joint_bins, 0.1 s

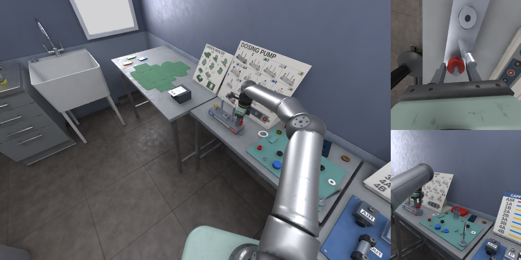R joints 16 70 56 58 -54 74 -40, 718 81 76, 0 0 -100, 94 -33 0, 48. Torso joints 577. Base. Camera 9 170 729, 65 17 -74, 25 -97 0

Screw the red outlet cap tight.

129 129 132 128 124 130 107 112 128 128 128 128
